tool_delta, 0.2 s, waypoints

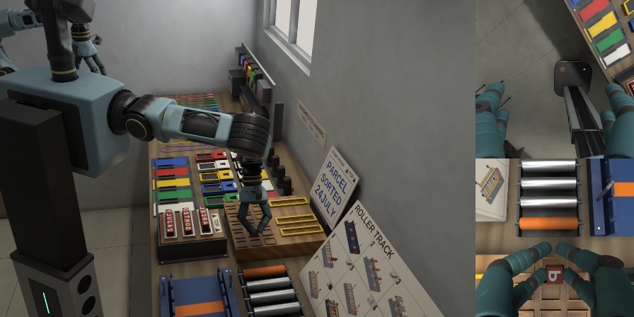R 70 843 1071, 8 89 -45, -98 0 -18, 4, tips 19 -11 129, 19 9 128, -19 16 131, -19 -16 131. L -511 516 1472, 0 100 0, 91 0 -42, 112, tips 19 66 131, 19 -66 131, -19 -66 131, -19 66 131. Base. Camera 911, 1 49 87, 100 -2 0

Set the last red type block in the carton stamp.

R475592478499499500511t500496501i500507502m500499501r500501501 L500499500500500500500 B500500500
